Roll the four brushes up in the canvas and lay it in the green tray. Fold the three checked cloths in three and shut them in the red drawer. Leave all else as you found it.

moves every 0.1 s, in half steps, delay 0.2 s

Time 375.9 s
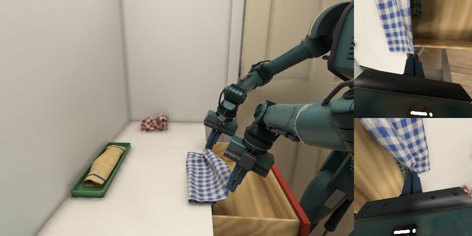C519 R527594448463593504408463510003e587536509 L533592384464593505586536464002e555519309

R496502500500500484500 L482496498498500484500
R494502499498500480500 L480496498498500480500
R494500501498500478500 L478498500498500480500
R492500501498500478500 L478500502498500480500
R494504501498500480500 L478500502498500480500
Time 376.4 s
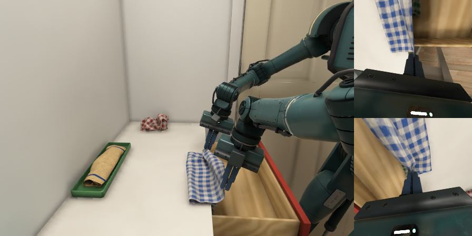C519 R526595448475597503404475511003e584535506 L529591384476597503590524463002e553517310

R494504501498500480500 L476502500496500480500
R494502501498500480500 L476504500496500480500
R492502501496500480500 L478504502498500480500
R492504501498500480500 L480506502498500480500
R494506501498500482500 L480510500498500482500
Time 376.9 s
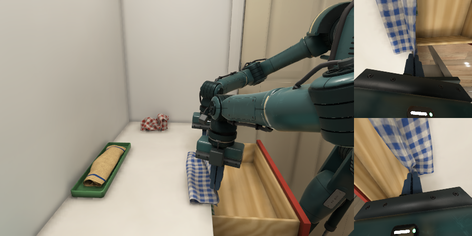C519 R524595448495600501401495511003e578534501 L522591384496600500593504463002e550516316

R494506501498500482500 L480512500498500482500
R492504501500500482500 L480514502498500482500
R492504501500500484500 L480514500498500484500
R492506501498500484500 L480514500497500486500
R494504501497500486500 L484512500497500486500
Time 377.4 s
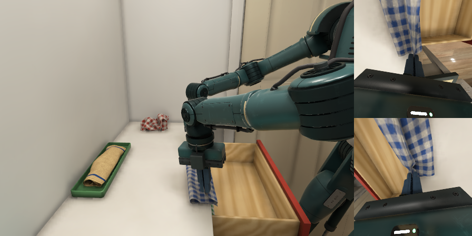C519 R522597449514599499402514511003e573533495 L517594385514599499592486463002e547518324

R496502502499500490500 L488510501499500488500
R498502500501500492500 L492506499499500492500
R498502500500500496500
hold
L500500500
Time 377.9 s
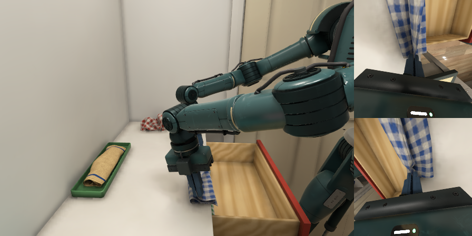C519 R520598449525597497404526510003e569532489 L513597385526596497590475463002e546520333

hold
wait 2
R500500500500500500540 L500500500500500500540
R500500500500500500540 L500500500500500500540
R500500500500500500539 L500500500500500500537
hold
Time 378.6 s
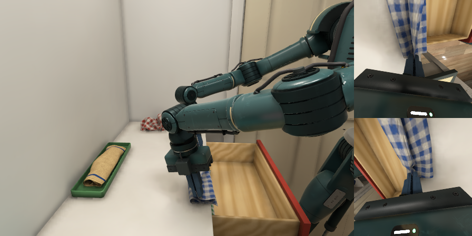C519 R520598449526597497404526510005e569532488 L513597385526596497590475463007e546520333

hold
hold
hold
hold
hold
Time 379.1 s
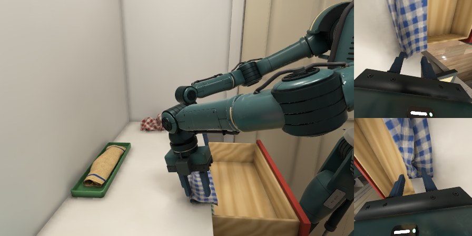C519 R520598449526597497404526510044e569532488 L513597385526596497590475463044e546520333

hold
hold
L496500504502498504500
L489500507501496508500
L485498511501494514500
L478498516500494518500
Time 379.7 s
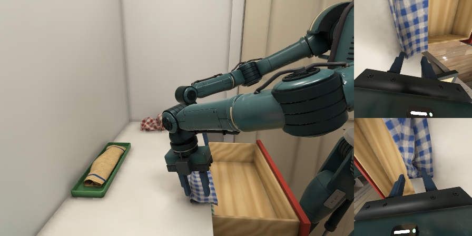C519 R520598449526597497404526510044e569532488 L512597386524597498590477464044e546520333

L472498519502492520500
L470498523502492522500
L463498525502492524500
L461500526502492524500
L461500524502492522500
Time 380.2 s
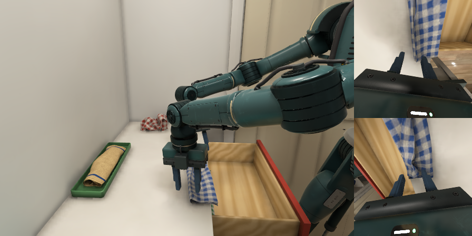C519 R520598449526597497404526510044e569532488 L506596390508600500595492470044e546519333

L466500521502494520500
L472500515502494516500
L481500510501496510500
L491500505
hold
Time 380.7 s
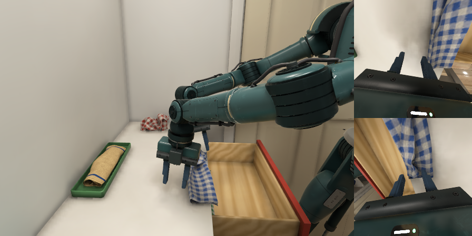C519 R520598449526597497404526510044e569532488 L496596396488599502597512477044e545519337

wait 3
L500506500
L500512500
L502518500
L504522500
L504520498
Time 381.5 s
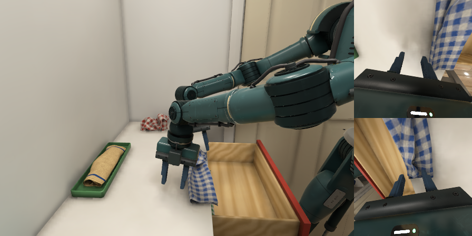C519 R520598449526597497404526510044e569532488 L495597397487599501596513477044e545519338

L502514498
L500508500
hold
hold
hold
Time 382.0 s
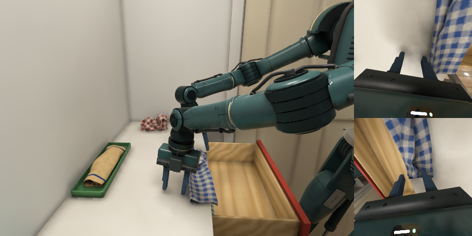C519 R520598449526597497404526510044e569532488 L496602396487599501596513477044e546522339

L502500500
L506500501
L508502499
L508502499
L508504499
L508504499
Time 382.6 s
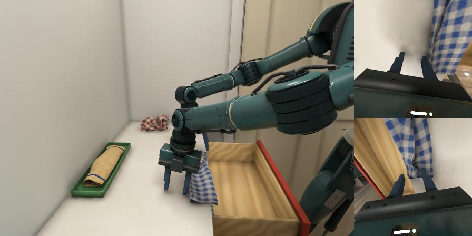C519 R520598449526597497404526510044e569532488 L497602396487599501596513477044e546522338

L508502499
L508502499
L508504499
L508504499
L510504499500500500500
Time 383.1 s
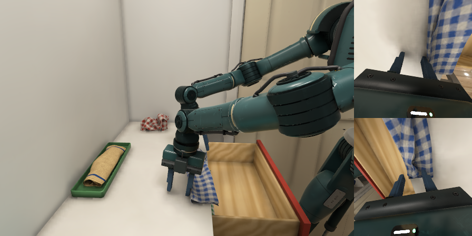C519 R520598449526597497404526510044e569532488 L499603396487599501596513477044e546522337

L512504499
L510504499
hold
hold
hold
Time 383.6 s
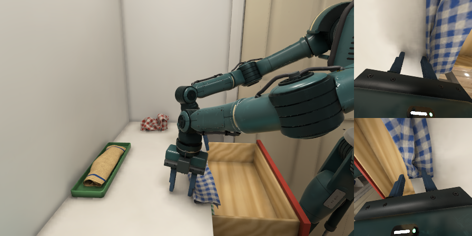C519 R520598449526597497404526510044e569532488 L501603396486599502596514477043e546522335

L500494498500500500496
L496482496502500502500
L489468491502500504500
L487462485501502506500
L486462475509502511500
L487466465519502516500
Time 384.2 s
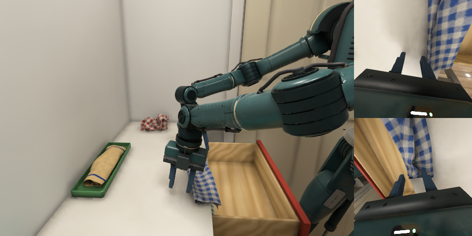C519 R520598449526597497404526510044e569532488 L500598395484599502596516477039e546520333

L490470455522502518500
L493474449522502518500
L493476447523502516500
L491476445523502516500
L493476445522502518500
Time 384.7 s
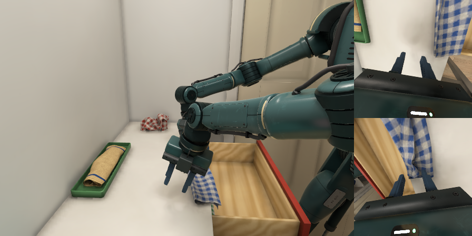C519 R520598449526597497404526510044e569532488 L497589383469593520592535480039e551516313

L493476445522500518500e549488432
L493478451521500516500e544484444
L494480455519502514500
L497486468513502511500
L496490476509500509500
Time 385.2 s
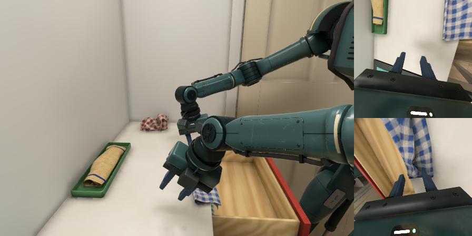C519 R520598449526597497404526510044e569532488 L495583368455581538584552488039e564514294

L499494488
hold
hold
hold
L500500502500502500500
L503500512504504500500
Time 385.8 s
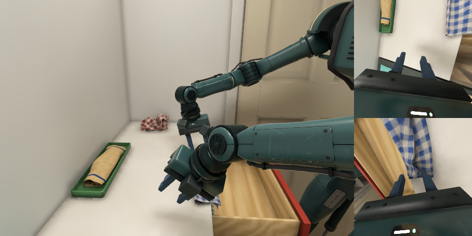C519 R520598449526597497404526510044e569532488 L494581364451576543582557491039e570513288

L511498527510510501500
L522494546514516503500
L530490563520520506500
L535482578525524508500
L540472586531524513500
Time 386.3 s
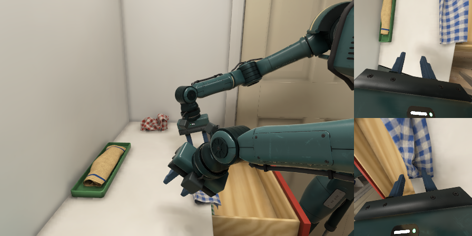C519 R520598449526597497404526510044e569532488 L498580372454571554579560488039e569514289

L544462589536522518500
L542452584540518522500
L535444576542510524500e497516510
L528440565542500526500e497518512
L518442548538490528500e499522512
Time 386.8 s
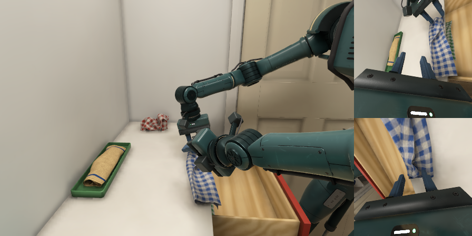C519 R520598449526597497404526510044e569532488 L508570395458541581567575496039e569518291

L507450527530478527500e501524512
L497462508522468524500
L491480489510458519500
L489502471499452512500
L492524459487450505500
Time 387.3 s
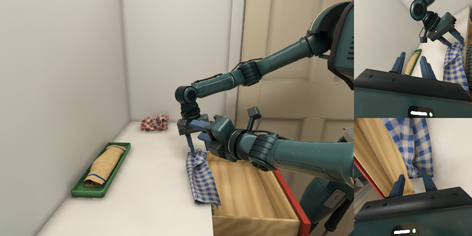C519 R520598449526597497404526510044e569532488 L511557403437506578544585529039e569524294

L501542452476452498500
L511554447469456491500
L519560444463462486500
L529564447458468482500
L537560451458474480500e507522509
